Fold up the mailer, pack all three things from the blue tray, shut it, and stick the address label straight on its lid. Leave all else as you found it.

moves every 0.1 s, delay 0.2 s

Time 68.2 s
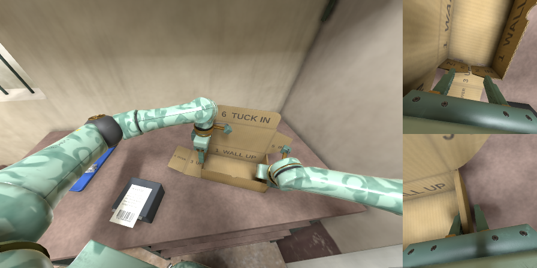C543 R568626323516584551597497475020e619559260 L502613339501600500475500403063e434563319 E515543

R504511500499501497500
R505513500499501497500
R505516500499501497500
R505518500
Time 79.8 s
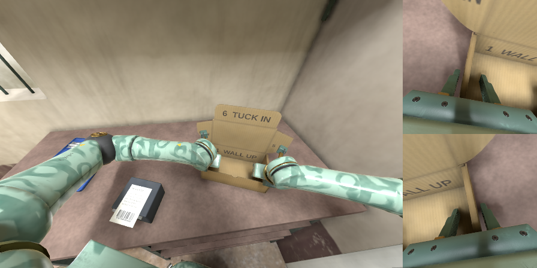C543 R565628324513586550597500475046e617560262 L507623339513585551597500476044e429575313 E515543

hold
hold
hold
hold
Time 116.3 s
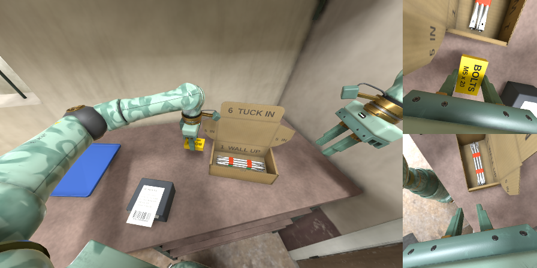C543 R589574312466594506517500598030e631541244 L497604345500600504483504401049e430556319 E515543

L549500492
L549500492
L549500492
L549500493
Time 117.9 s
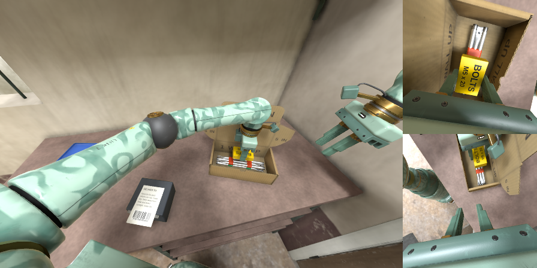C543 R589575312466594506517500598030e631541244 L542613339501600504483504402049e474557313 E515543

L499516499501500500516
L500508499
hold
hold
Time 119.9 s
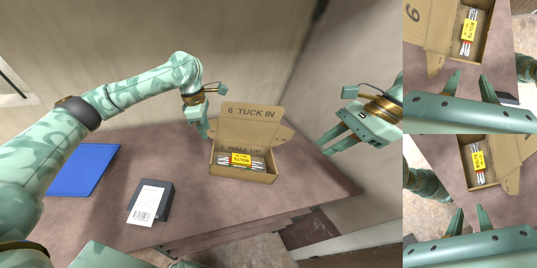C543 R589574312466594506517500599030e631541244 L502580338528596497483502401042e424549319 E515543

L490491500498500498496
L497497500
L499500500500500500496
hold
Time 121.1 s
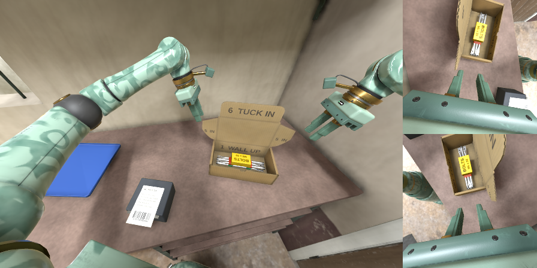C543 R591576331465594504518502598030e623541257 L499577356534594492482498402030e424548319 E515543

R494523525 L511526505501499500494
R492526512 L508523499
R492524504501500500494 L506515498500500500494
R494517501 L503507498
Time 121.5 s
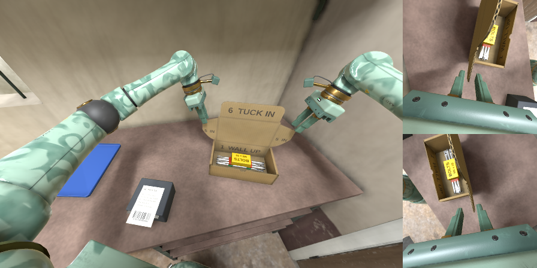C543 R590584345466594504520503598030e610542271 L505587362533594492483498402024e434553320 E515543

R496510500501500500494 L501503499501500500494
R498504500
R499501500500501500494 L500499499500500500496
hold
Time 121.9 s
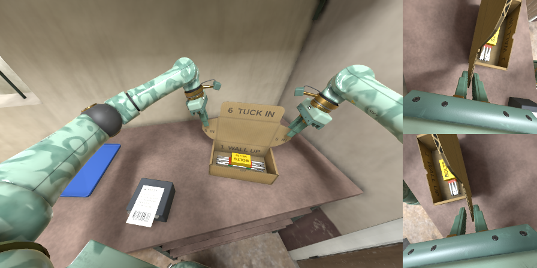C543 R587590346466594505519502598017e609547272 L506590362533594492483498402011e435555320 E515543

R500500499500500500496 L500499499500500500497
hold
R500499499500500500497
hold
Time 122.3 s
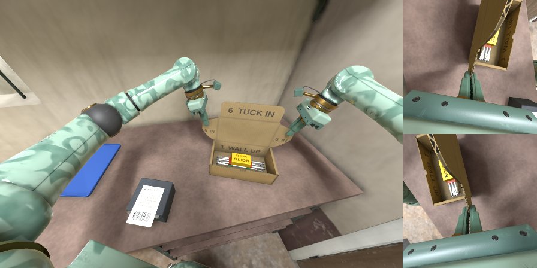C543 R587591346466594505520502598005e609547272 L506590362533594492483498402002e435555320 E515543

hold
L499499499500500500504
hold
R500499498500500500504
hold
R501498499
hold
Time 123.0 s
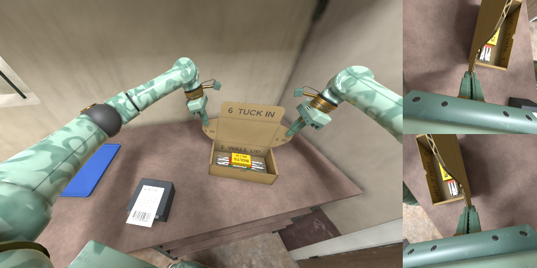C543 R587591346466594505520502598002e609547271 L506590362533594493483498402002e435555320 E515543

hold
hold
hold
R500498497500505500500 L499499498500495500500
R499498495500511500500 L499499496500489501500
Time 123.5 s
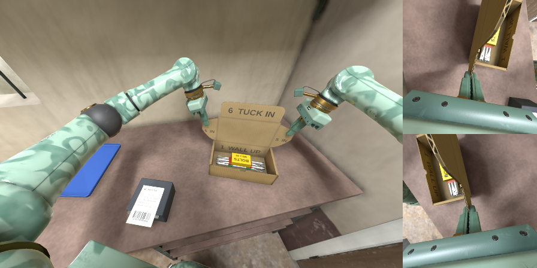C543 R587591346466594505520502598002e609547272 L506590362533594493483498401002e435555320 E515543

R498498494500515500500 L499499493500485501500
R498498493500517499500 L499499492500483501500
R497498493500518500500 L500499492499482501500
R497499493499518500500 L500499492499482501500
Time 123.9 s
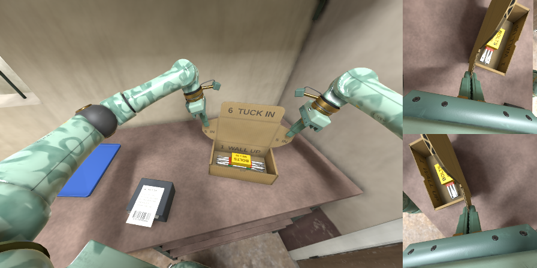C543 R587591344468594511536502593002e613548268 L506590360534594499500499400002e431555320 E515543

R497498494499517500500 L501499492499482501500
R496498494500518499500 L501499493499482501500
R496498494500518499500 L501499493499482501500
R496498495500518500500 L502499493500482501500
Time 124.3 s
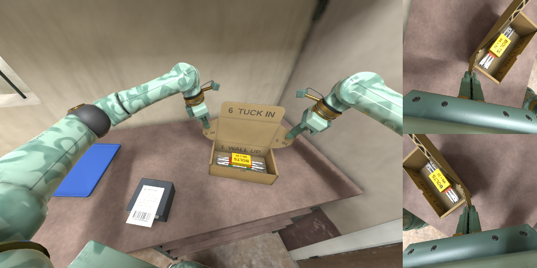C543 R585590341473594520563502578002e619547262 L506590357532594509531498405002e427554319 E515543

R496498495500518500500 L502500493500482501500
R495498495500518500500e504492496 L503500493499482501500
R495498496499517500500 L503500493499482501500
R495498496500518500500 L503499493499482501500
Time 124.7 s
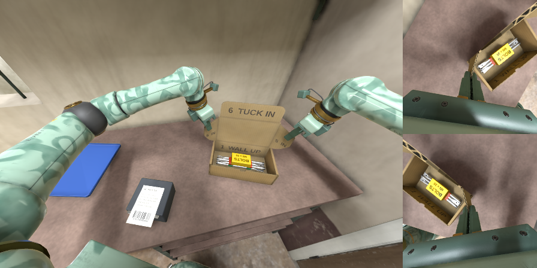C543 R583591339480594526581501558002e621545259 L508590354528594518555499417002e426552319 E515543

R494499496500518500500 L503499494499482501500
R494498496500518499500 L504500495499482501500
R494498497500518499500 L504500496499482501500
R494498498500518500500 L505500495499481501500
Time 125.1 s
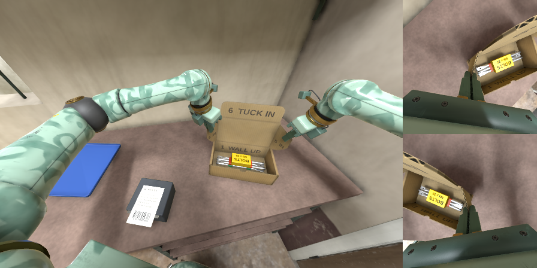C543 R580590338488595530594501534002e622543259 L509590352522594524576499435002e429549320 E515543

R494499498500518500500 L505500496500481501500
R493499499500518500500 L505500496500482501500
R493498499500518500500 L505500497499482501500
R493498499500518500500 L505500497499482501500
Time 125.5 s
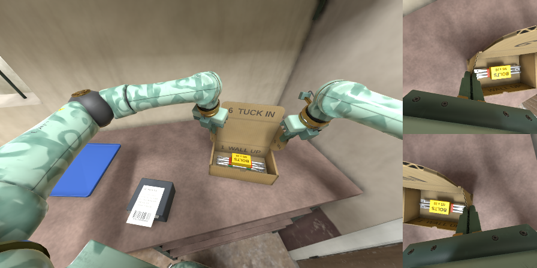C543 R578591337496595532599501511002e621541260 L512590351515594529589500455002e433546321 E515543

R494499500501517500500 L505501497500482500500e514495501
R494499499502516499500 L505501497501483500500e514496501
R495501495506512499500 L503503494505488499500
R496503492511507498500 L500505491510493498500
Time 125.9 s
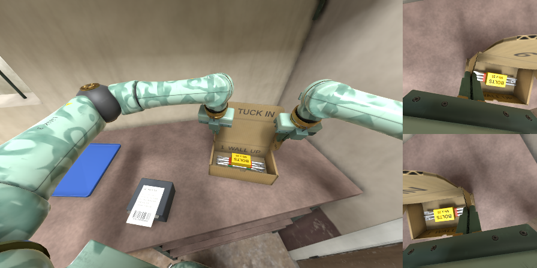C543 R575591337505594532599500485002e618538264 L514590350507594532598500480002e439543322 E515543

R498505489514503498500 L498507488514496497500
R498507487516501498500 L497509487515498497500
R499510486516501497500 L496512486516499498500
R498513485516501497500 L496514485516500498500
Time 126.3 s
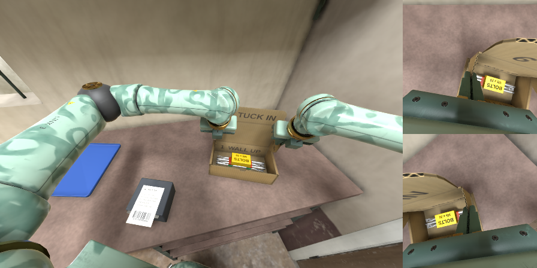C543 R574592334511587548597501477002e620539261 L515591346506587548599499489002e440542322 E515543

R498515485515500498500 L496517485515500497500
R498516486512500498500 L496518486512499498500
R499513490507500499500 L497514490507499499500
R500508495502500500500 L498509495
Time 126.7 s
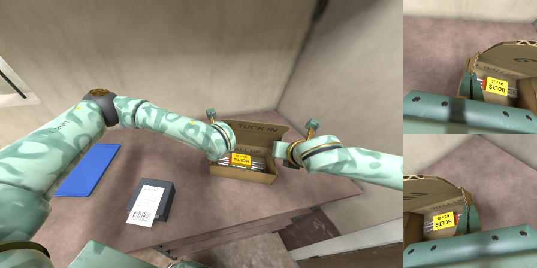C543 R572597328514571569597503477002e625547255 L514596340510571569599497488002e440546322 E515543

hold
R500503498498501501500
L498504498498499500500
hold
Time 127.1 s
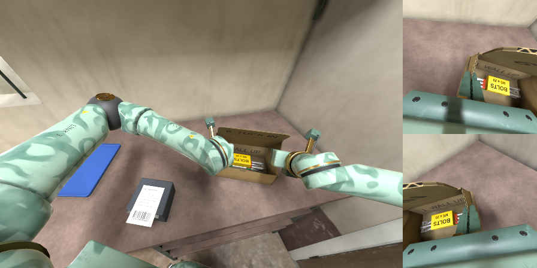C543 R572599326515567573597503477002e626551252 L514599339511567573599497488002e441549322 E515543

R501502499
R501502499498500500490 L499503499497499501522
hold
hold
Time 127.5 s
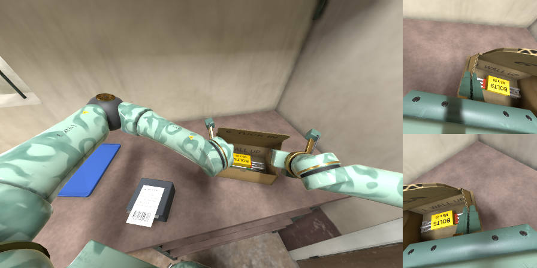C543 R572599326515567573597503477002e626551252 L513600338510568573599497489022e441549322 E515543

hold
L500498499
L499495496
L498491491500501500500
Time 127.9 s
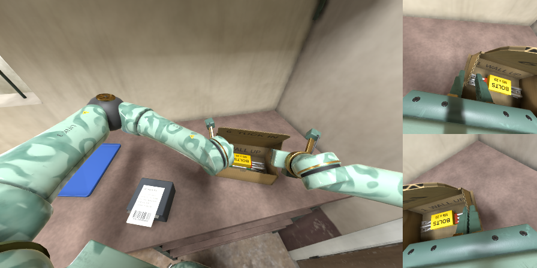C543 R572599326515567573597503477002e626551252 L513600338510569572599497489024e441549321 E515543

L496483483
L493477478498501500485
L485473484493501502500
L478471492488501503492
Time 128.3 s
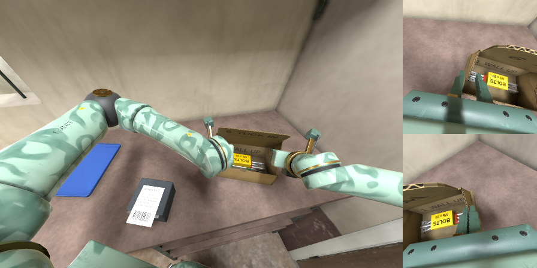C543 R572599326515567573597503477002e626551252 L512593332511569571599496488008e441544322 E515543

L481469498484501503500
L488466502482501504500
L497463504481501504500
L505462505481502504500e501477497
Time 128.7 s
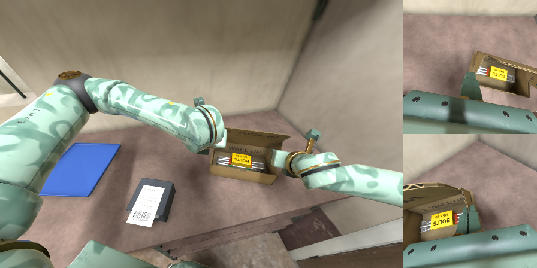C543 R572599326515567572597503477002e626551252 L505582330509581557599498487000e433536321 E515543

L513468507481502504500e514483499
L519477508482501504500
L527486510482501503500
L534493511482502503500
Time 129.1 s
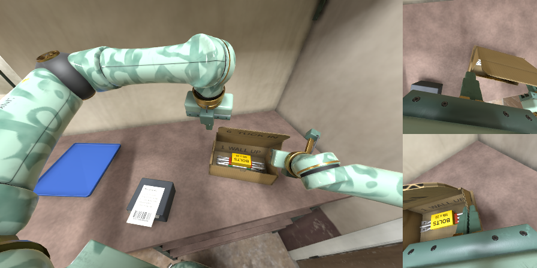C543 R572600326515567572597503477002e626551252 L508567332505595531599500484000e433526320 E515543

L537498512484502503500
L538502510486501503500
L537510504492500502500
L533516497497500500500
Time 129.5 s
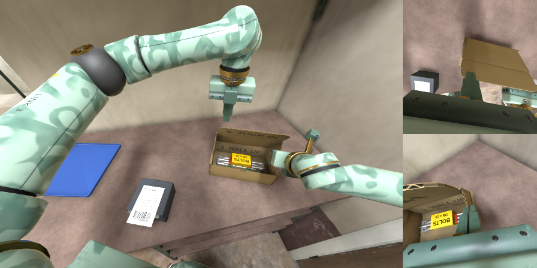C543 R572600326515567572597503477002e626551252 L524565338500600502598500482000e456524319 E515543

L520515490
R500502499499501501522 L506511488e503510502
Re500498501 L500507491
hold
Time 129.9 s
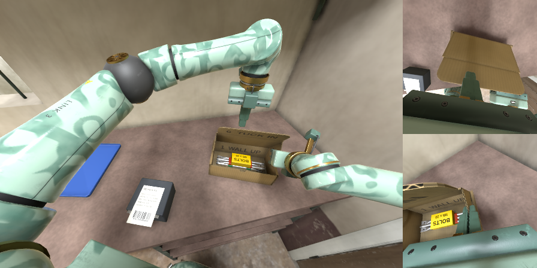C543 R572600326515567572597503477013e625551252 L533570335500600499598500481000e465528318 E515543

hold
R499500498
R499497495
R498492491
